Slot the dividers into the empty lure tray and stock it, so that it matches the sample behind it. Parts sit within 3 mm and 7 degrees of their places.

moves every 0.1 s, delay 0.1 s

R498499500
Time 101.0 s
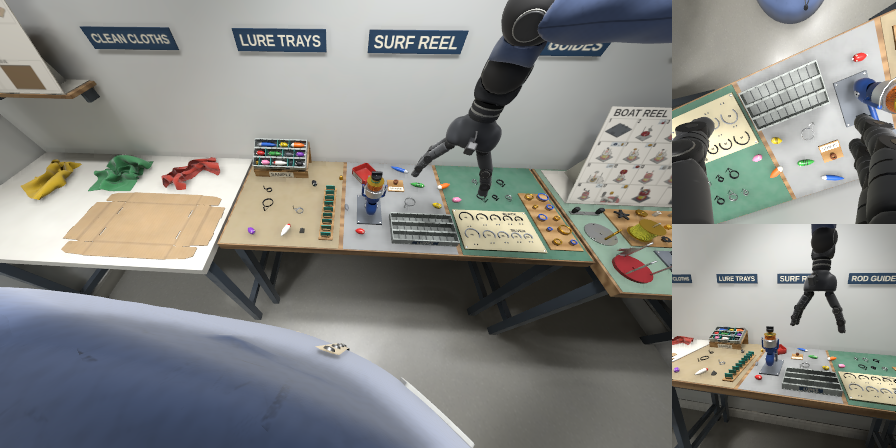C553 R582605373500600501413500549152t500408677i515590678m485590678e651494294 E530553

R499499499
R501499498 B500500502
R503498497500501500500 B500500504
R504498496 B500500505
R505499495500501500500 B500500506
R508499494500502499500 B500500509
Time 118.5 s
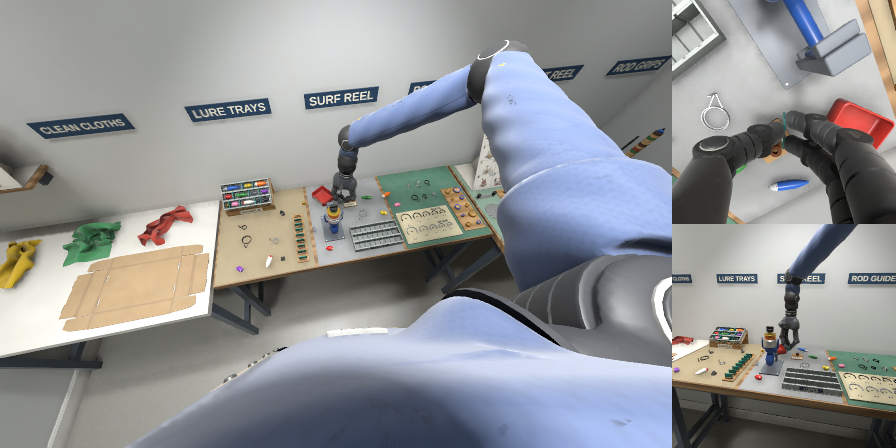C556 R516711427495599509406492534000t500489676i515510678m485510678e599554386 E485556

R543499458503477499500e546493483
R539500456503478499500e554506477
R535500458502480499500e558521471
R530503465502483498500e553529470
R523505472502486499500e541527473
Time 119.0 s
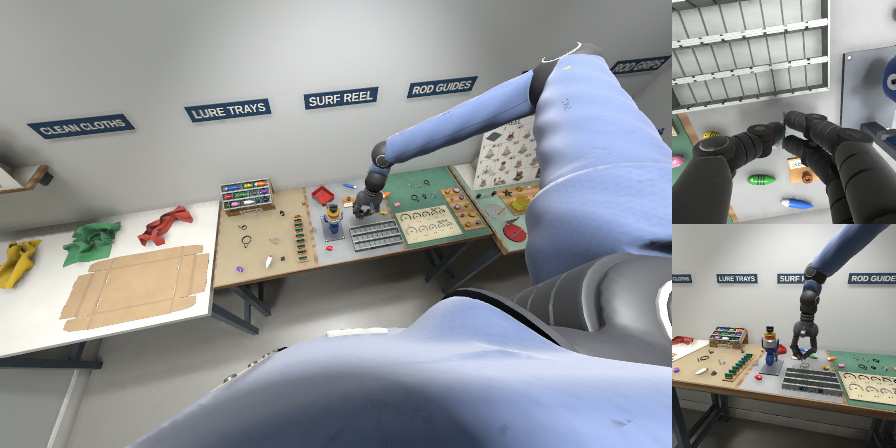C556 R538711405492599512400493493000t500489676i515510678m485510678e628558373 E485556

R515508481501490499500e527523480
R507511489500494499500e514517489
R503508494
R501503496
hold
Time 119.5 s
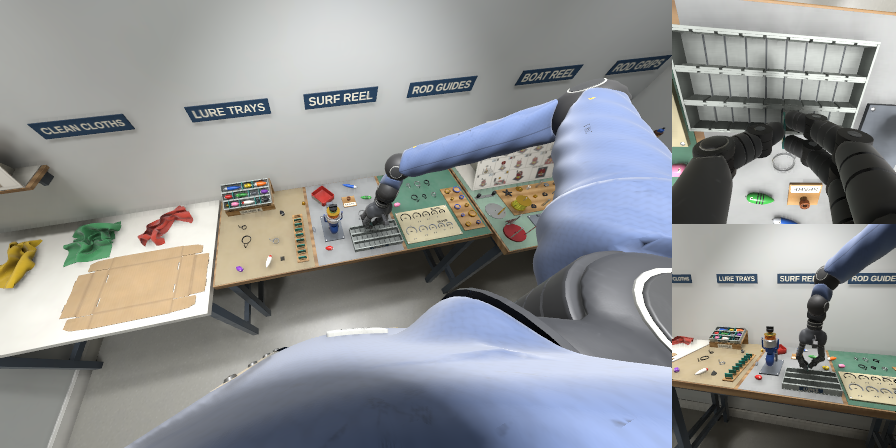C556 R544716398492599512402495479000t500489676i515510678m485510678e635565368 E485556

R500499498
hold
hold
hold
hold
hold
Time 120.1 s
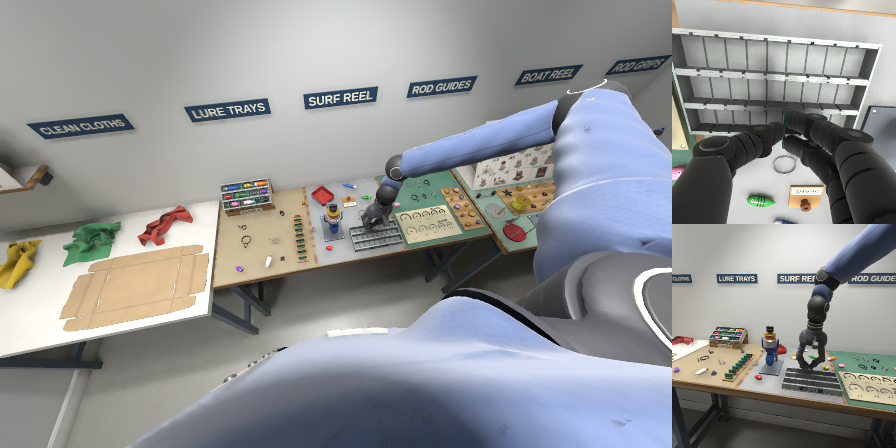C556 R545716398492599512402495480000t500489676i515510678m485510678e635565368 E485556

hold
R499498499
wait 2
R499499499
hold
R499500501
R498501502
R498501501
R499500499
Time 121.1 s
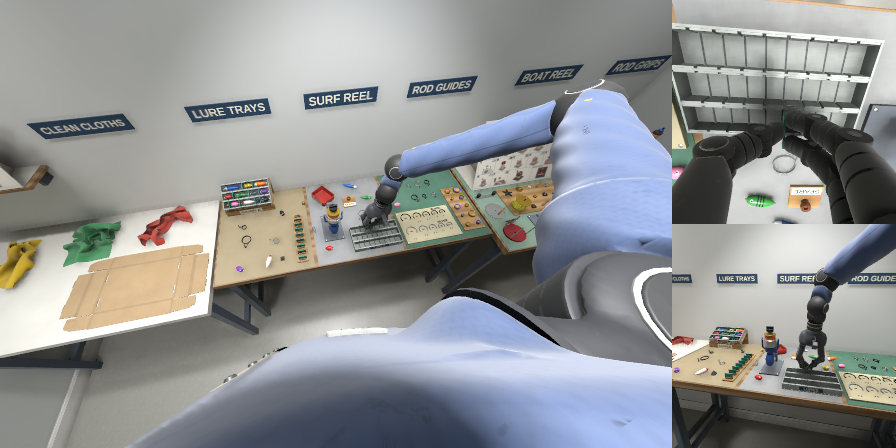C556 R544717399492599512402495480000t500489676i515510678m485510678e635566368 E485556

R499501499
R499502498
R499502498
R500501497500500499500
R500501498498500499500
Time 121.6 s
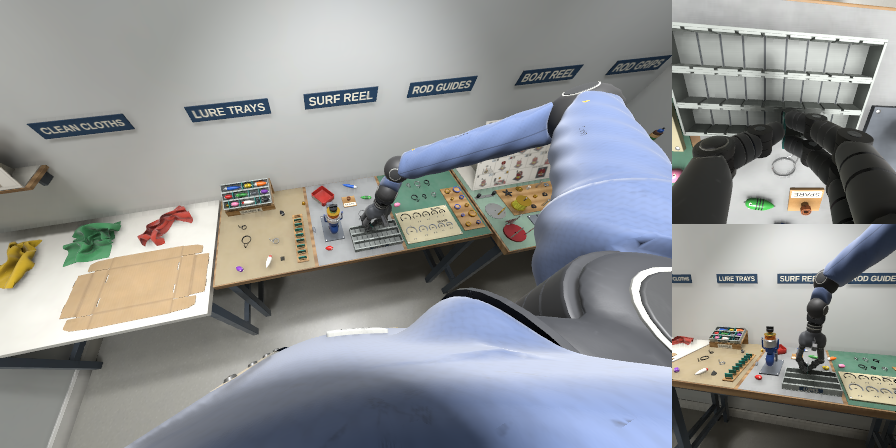C556 R544718399493599512402495480000t500489676i515510678m485510678e634567369 E485556

R499502499497500499500
R499502501494500499500
R499501502493500498500
R499500502495500499500
hold
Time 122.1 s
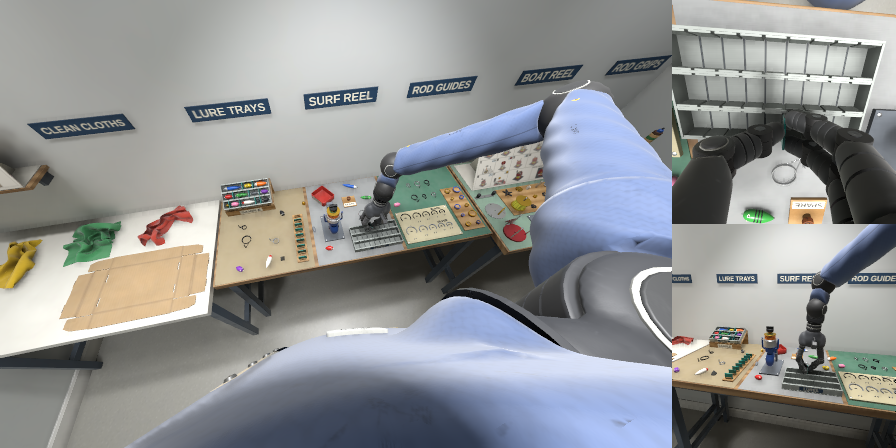C556 R544719399495600503402495480000t500490676i515510678m485510677e630567371 E485556

hold
R500496500
R500493500
R499491498505500501500e506497496
R499491497509500501500e514496492
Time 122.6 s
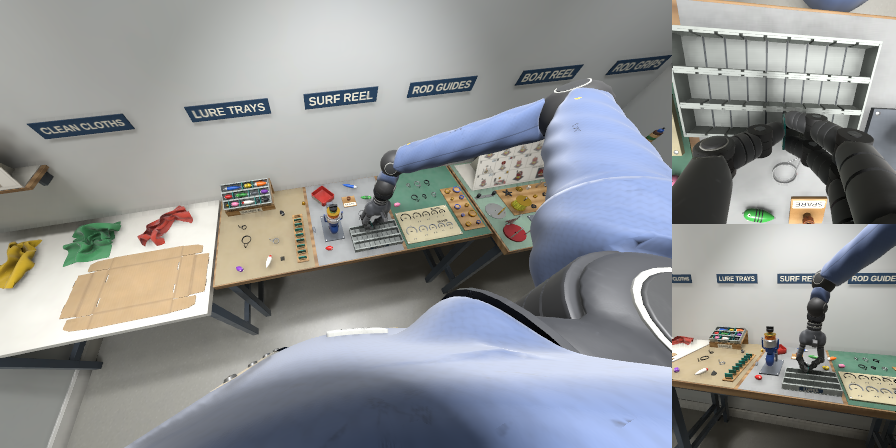C556 R544717399494600506402495480000t500490676i515510678m485510677e632566370 E485556

R499493497507500501500e511500493
Re505500497
hold
R499499499
hold
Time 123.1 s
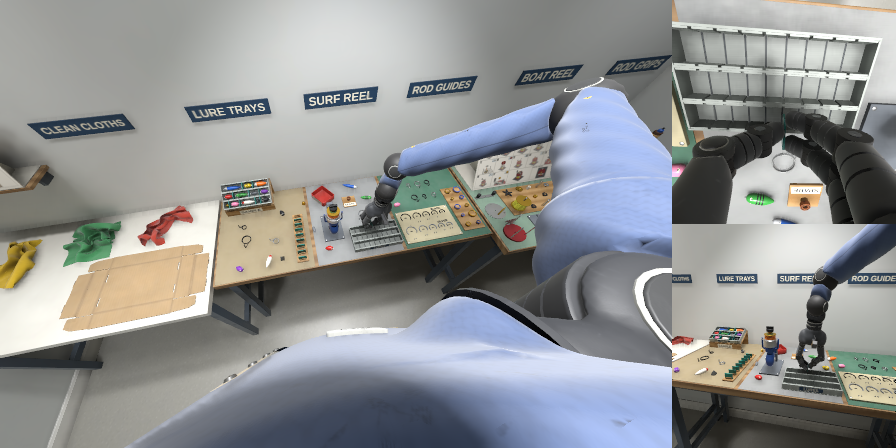C556 R544716399493599512402495480000t500490676i515510678m485510677e634565369 E485556

hold
R500498498
R501499498
R500499498
hold
hold
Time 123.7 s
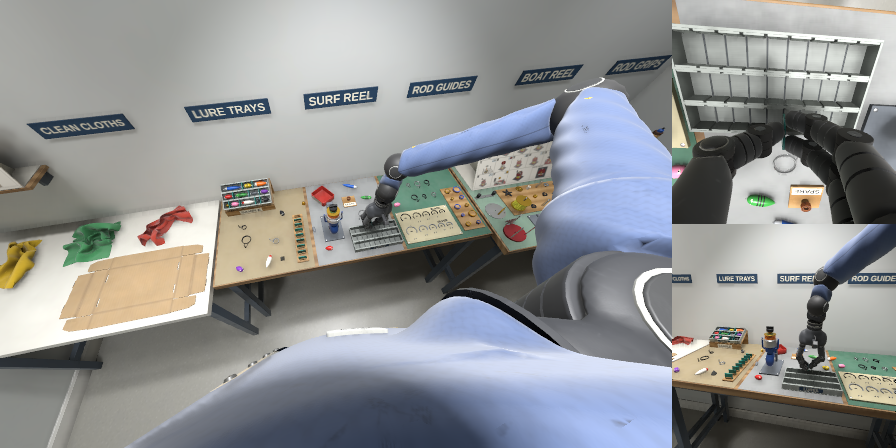C556 R544716399493599512402496480000t500490676i515510678m485510677e634565369 E485556

hold
R500500499495499500500
R500501498490499499500
R499501499493499499500
R499501499
R500501499499500500500
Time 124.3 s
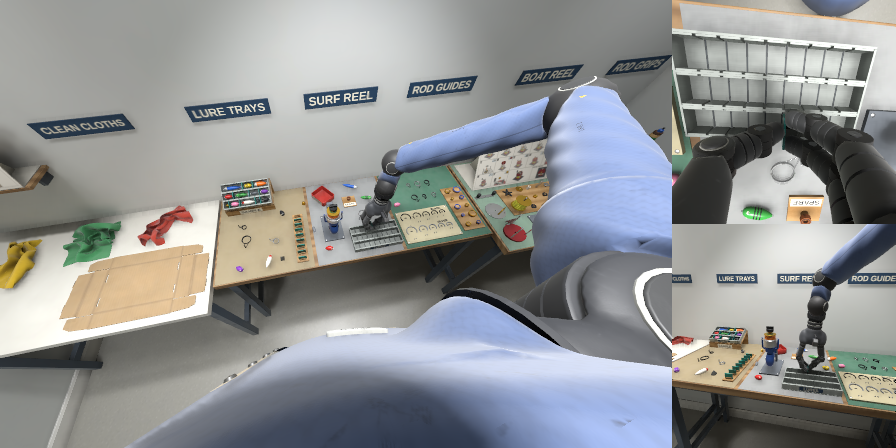C556 R545717398494600502402494479000t500490676i515510678m485510677e632565370 E485556

R499501498
R499501498
R499501497
R500502497499500500500
R499502499497500499500
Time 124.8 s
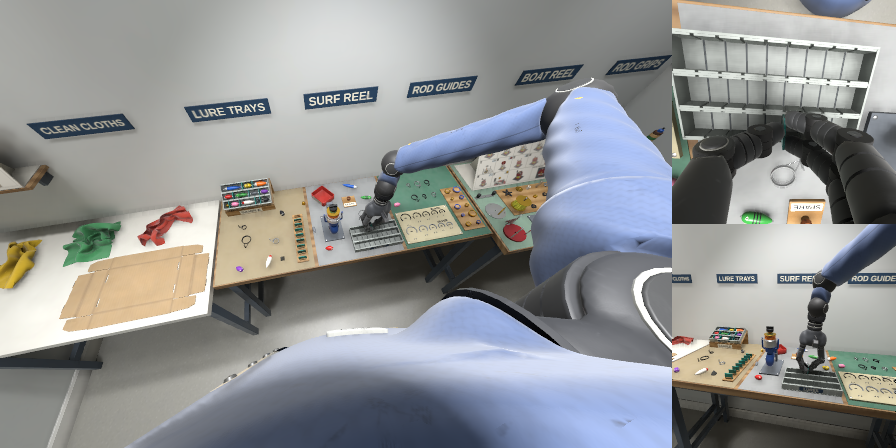C556 R545719398494600501402494479000t500490676i515510678m485510677e631566371 E485556

R499501502495500498500
R499500503493500498500t500507497
R499499501495500499500
R499498500
hold
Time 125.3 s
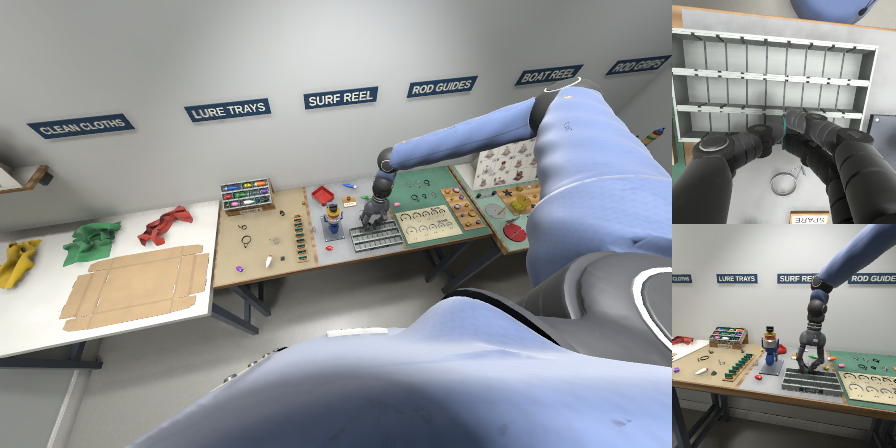C556 R545720398495600493402494479000t500490676i515510678m485510678e627567373 E485556

hold
R499499499t500506498i500494498m500494498
R499500499t500502499i500498499m500498499
Rt500499500i500501500m500501500
Rt500498500i500502500m500502500
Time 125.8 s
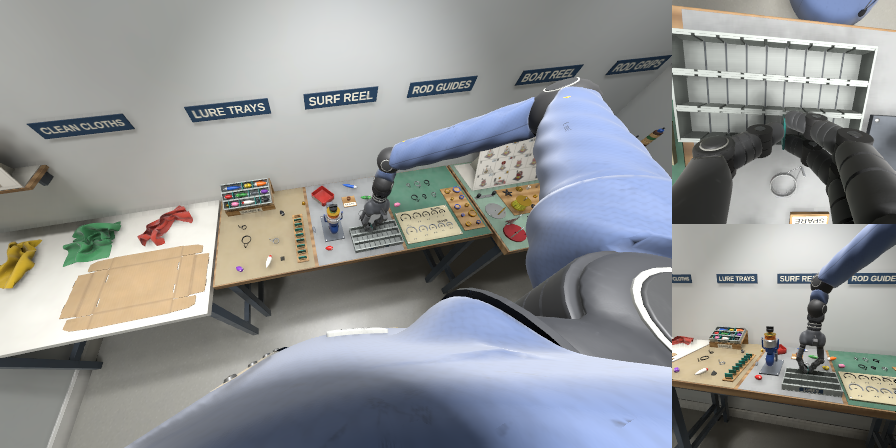C556 R544720399496600493402494479000t500489676i515510678m485510678e627567373 E485556

Rt500497500i500503500m500503500
R499496500t500496500i500504500m500504500
R498486503500501500500t500495500i500504500m500504500e500493501
R495477509500503500500i500504500m500504500e498487503
R488478525500510499500
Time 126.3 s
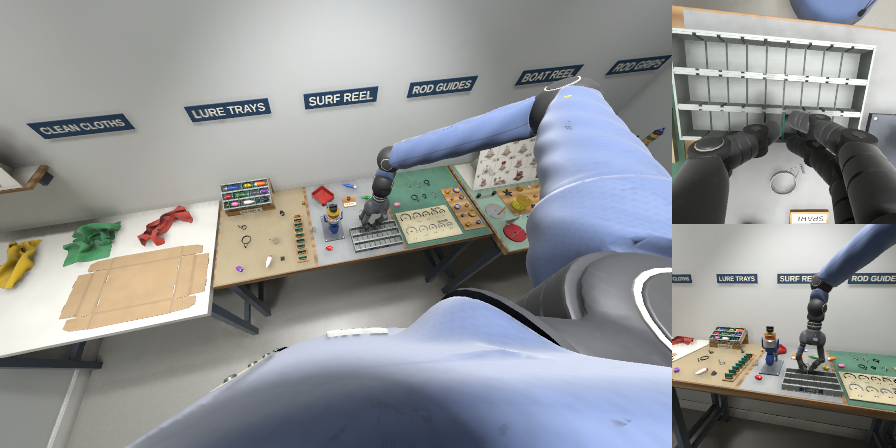C556 R544716400495600493402494480008t500484676i515515678m485515678e627564374 E485556

R481484541499517499500
R476491554499521499500
R471496557500523498500t500499500e459508519
R465498554500524498500e451510521
R457498548500524498500e449514518
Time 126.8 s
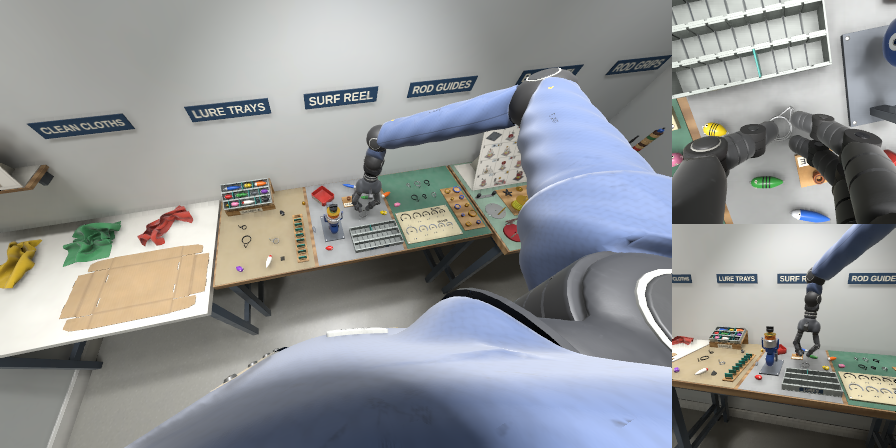C556 R532711425495600493401496515012t500482676i515517678m485517678e608566382 E485556

R449498537501524498500e447517516
R442498528502524498500e443517515
R438498517502524498500e444517512
R435499508501524498500e443518509
R435499496501524498500e447519506
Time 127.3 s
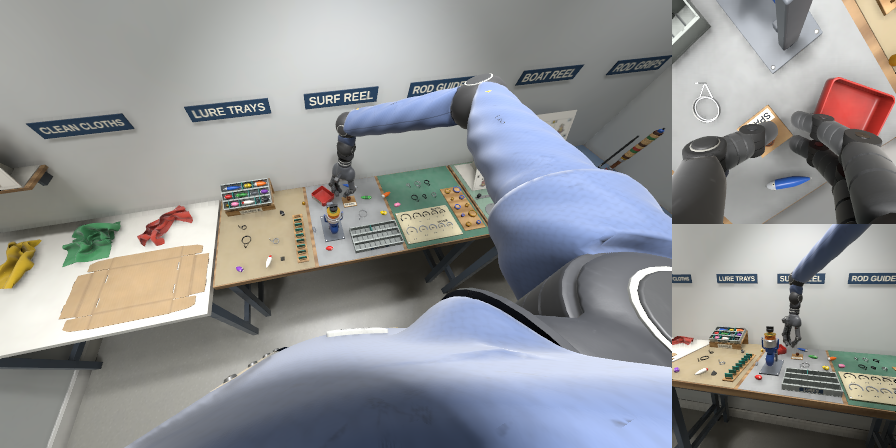C556 R503711442495600495418499557013t500481676i515517678m485517678e579574389 E485556

R434498486502524498500e452518503
R440499473502524498500e460516501
R445499464501524498500
R453499458501523498500
R459500455501521498500
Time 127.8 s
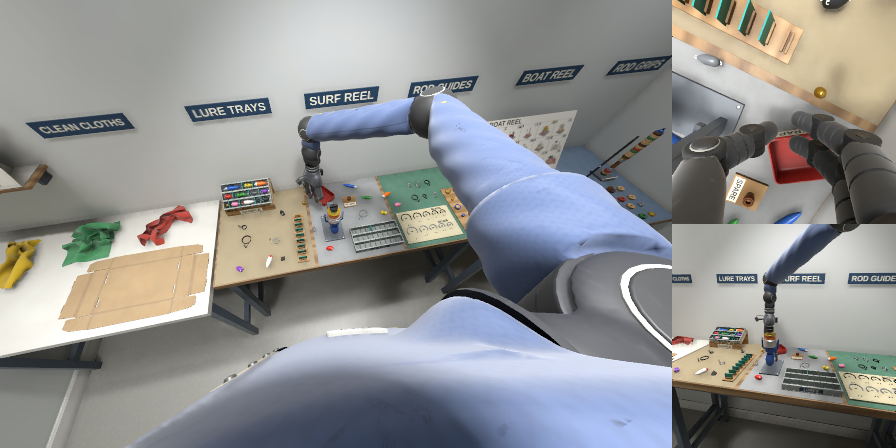C556 R471711431497600498452500588013t500481676i515517678m485517678e561582389 E485556

R465501459501519498500
R472504467501515498500e479513496
R481508478500510499500e483509497
R489510486500506499500e488511496
R494508492500503500500e493509497
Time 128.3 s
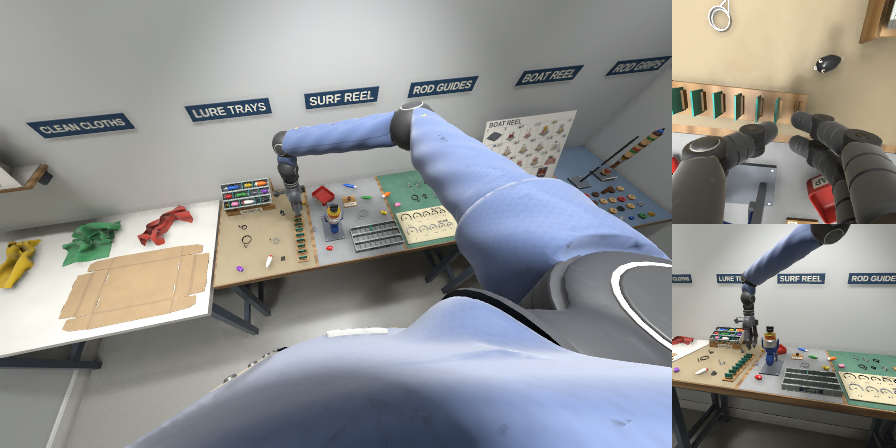C556 R456714414500600500478500598013t500481676i515517678m485517678e552589387 E485556

R497503495
R499500498
hold
hold
hold
R499504498
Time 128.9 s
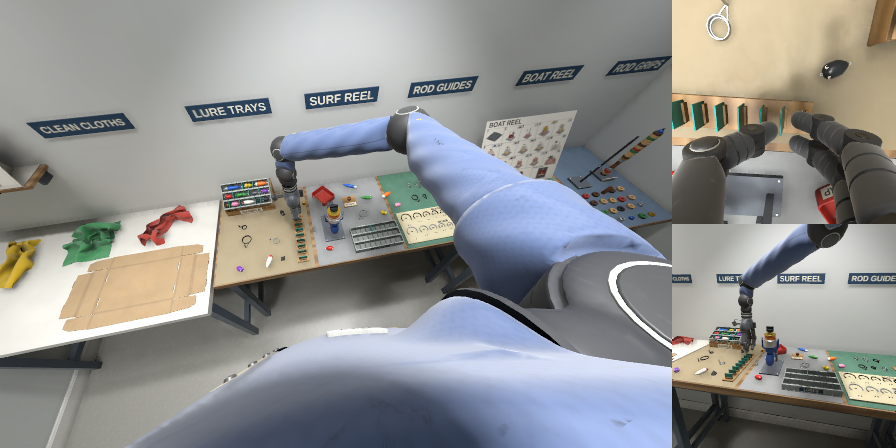C556 R455716413500600500480500598013t500481676i515517678m485517678e551590387 E485556

R500511497500501500500
R500513497
R500511499
R500509499
R500506498
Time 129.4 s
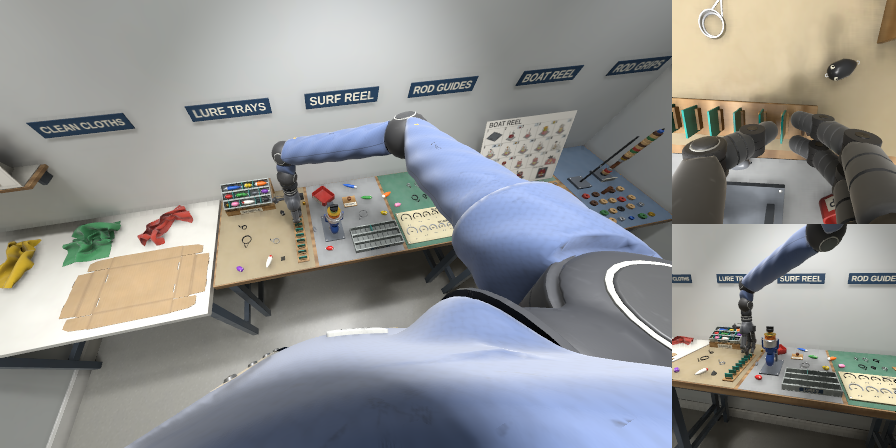C556 R455722412500600500481500598013t500481676i515517678m485517678e550594386 E485556

R499502499
Rt500500501
R500499499
hold
Rt500499500
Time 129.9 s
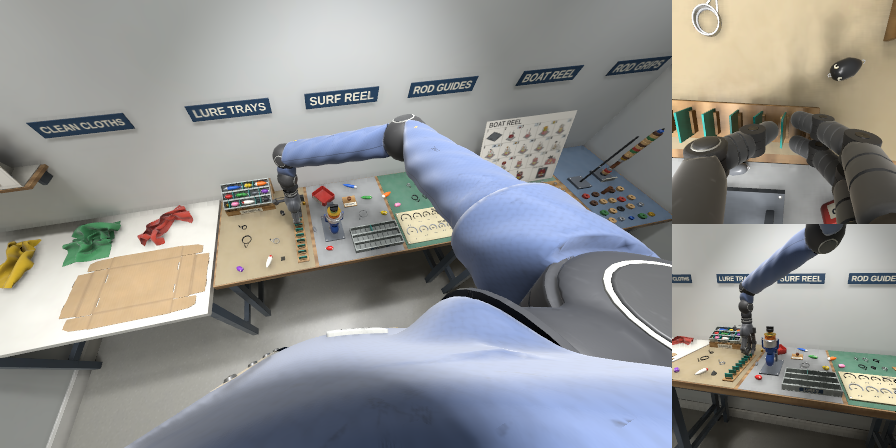C556 R455723412500600500481500598012t500482677i515517678m485517678e550594385 E485556

Rt500499500
hold
hold
hold
hold
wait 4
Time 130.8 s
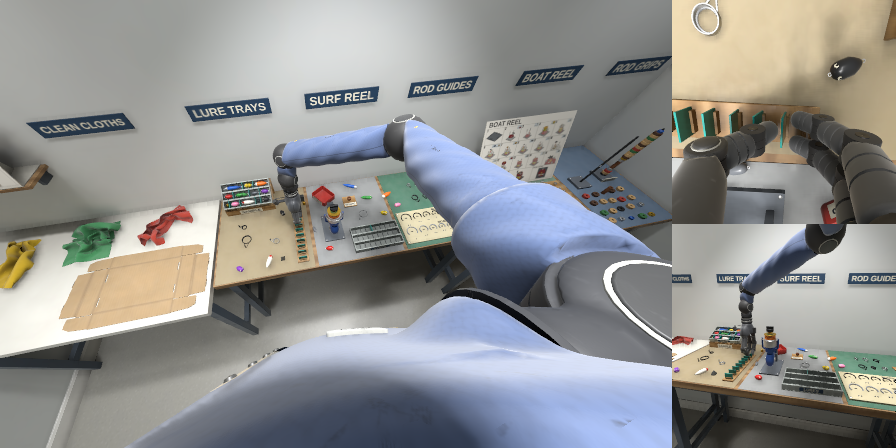C556 R455723412500600500481500598013t500482677i515517678m485517678e550594385 E485556

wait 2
R499499498t500505500i500495500m500496500
R500499497
R500498496t500505500m500496500
R500498496t500505500i500495500m500495500
Rt500505500i500495500m500495500
R500498498t500505500i500499500m500495500
